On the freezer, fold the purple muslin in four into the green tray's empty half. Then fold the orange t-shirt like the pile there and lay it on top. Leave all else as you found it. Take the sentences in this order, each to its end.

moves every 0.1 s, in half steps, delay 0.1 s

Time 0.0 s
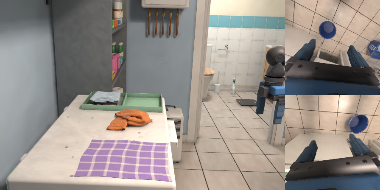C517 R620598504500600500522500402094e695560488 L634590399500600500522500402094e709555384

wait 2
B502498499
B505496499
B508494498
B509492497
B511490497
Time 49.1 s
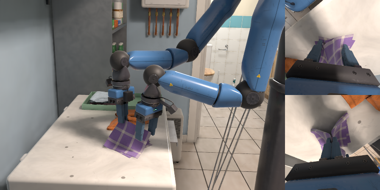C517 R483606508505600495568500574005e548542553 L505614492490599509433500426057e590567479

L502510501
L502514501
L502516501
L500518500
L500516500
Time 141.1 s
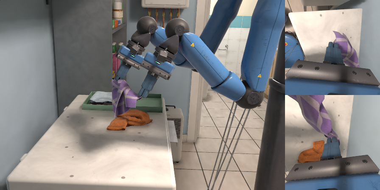C517 R477568513453588489415452478003e562554560 L501569473456589489414461532002e588567480

R508498509517470504500 L497500500506488500500
R511498509517468504500 L497498500507486501500
R509498508517468504500 L497498500507486501500
R510500506516470503500 L497500500507484501500
R512500505516470503500 L496500502507484501500
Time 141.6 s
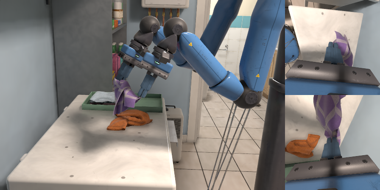C517 R479568515453587489428455447003e564556561 L500569473457590489410459518002e587567480

R510500504516468503500 L494500500509484502500
R510500504516468503500 L496500499509484502500
R510500504516468503500 L496498499509484502500
R510500504516468503500 L496498502509484502500
R510498506516470503500 L496500502507484501500
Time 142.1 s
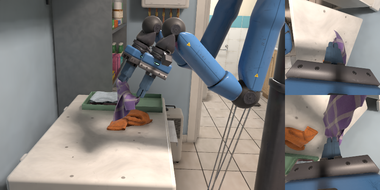C517 R482568516454588488450463422003e566557563 L498569473457590490410457500002e585567479

R510498506516470503500 L494500500507484501500
R512500505516468503500 L494498500509486502500
R510500504516468503500 L497500500509486502500
R510500504516470503500 L497500500507484501500
R510500504517470504500 L496500502508484499500
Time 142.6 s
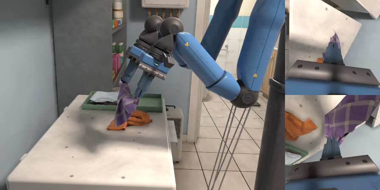C517 R485568517455588488476475406003e567558564 L497569473457590490411456484002e584567479

R512500505517468504500 L494498500510484501500
R510500506516468503500 L496498499509484502500
R509500505516470503500 L497500500507484501500
R510500504516470503500 L496500502507484501500
R512500505516468503500 L494500500509484502500
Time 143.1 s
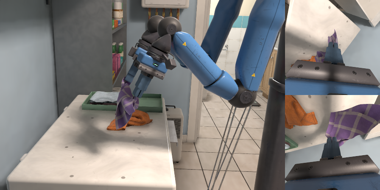C517 R487568518455589488506490401003e569559565 L496569474458590491416458467002e582567479

R510498504516468503500 L494500500510482504500
R507498501516468503500 L494498500511478502500
R506500500516468503500 L494498500511474502500
R506500500516470503500 L494500500513474503500
R507500501516470503500 L494500500513476503500
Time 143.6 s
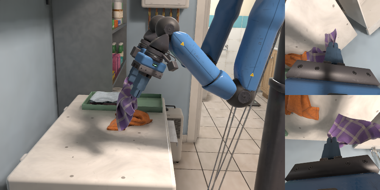C517 R490568519456589488536505407003e570559565 L494569474458590492426460446002e581566479

R507498501516468503500 L494498498513476503500
R507498501515468505500 L494498498510476504500
R506500500515470505500 L494500500510476504500
R506500500516470503500 L493500502513474503500
R507500501516468503500 L494498500513474503500
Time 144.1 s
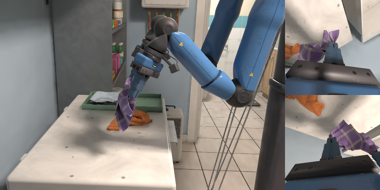C517 R491568519457589488561519423003e571560565 L492569474457590492442466426002e580566479

R507500501516468503500 L493498499511476502500
R507500501516468503500 L494500500511476502500
R507498501515468505500 L494500500513476503500
R507500501515472505500 L496500499513478503500
R504500501509482502500 L498498499506486502500
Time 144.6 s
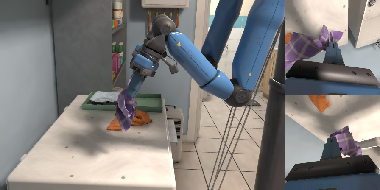C517 R493568519457590488580532448003e572560566 L490569473456590493462475411002e579566479

L500498500502494501500
hold
hold
L500500500
hold
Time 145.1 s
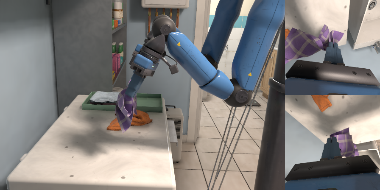C517 R493568519457590488581532451003e572560566 L490569473456590492464475410002e579566479

hold
hold
R503500500509486502500 L497500500504490501500
R506500500515474505500 L494500500511480502500
R507500501516470503500 L494500500513476503500
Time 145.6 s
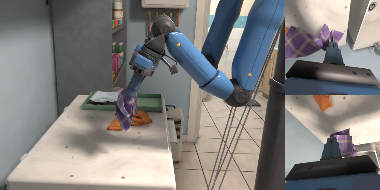C517 R494568519457590489584535458003e572560566 L490569473456590492469477408002e579566479

R507498501514470502500 L494498500513474503500
R506498500511476502500 L493498502513472503500
R504500501509482502500 L492498503516468503500
R503500503506486502500 L490500505517466504500
R503498503506488502500 L490500505516468503500
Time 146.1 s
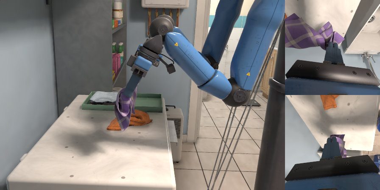C517 R495569519458590489590540483003e573561566 L487569474455589493500492400002e577566479

R504498501506488502500 L492498503516468503500
R504500501507488501500 L492498503517468504500
R504500501507488501500 L493500505516468506500
R504500501506488502500 L493500505515466505500
R504500501506486502500 L490500505516466503500
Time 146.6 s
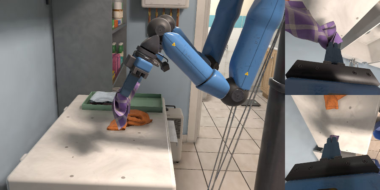C517 R496568520457590490590543496003e573561566 L485569475454589492530507405002e576565480

R503500503507486501500 L490498505517468504500
R503500503507488501500 L492498506517468504500
R504500501507488501500 L490500505516468503500
R504500501504488501500 L492500503516468503500
R503498503504488501500 L492498503517468504500
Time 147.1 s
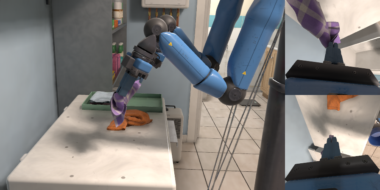C517 R497569520458590490590543510003e574561567 L483569476454588492557522421002e574565480

R503498503507486501500 L492498503517466504500
R504500501507488501500 L493498505515468505500
R503500500504494501500 L497500503509482502500
L499500502
hold
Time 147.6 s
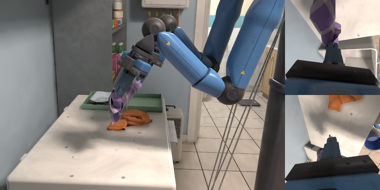C517 R498568520458590490588543519003e574561567 L481569477453588491572532438002e573565480

hold
hold
hold
R500498503
L501500498500498500500
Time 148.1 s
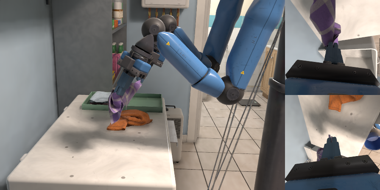C517 R498568521458590490588543518003e574561567 L481569477454588491571532438002e573564480

hold
hold
hold
hold
hold
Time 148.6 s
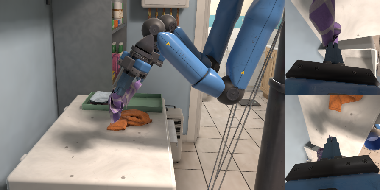C517 R498568521458590490588543518003e574561567 L481569477454588491572532438002e573565480

hold
R503500500502494501500 L497498503507488501500
R504500498506488502500 L495498506513474503500
R504500498506486502500 L493498508514470502500
R503500500506486502500 L493498508516470503500
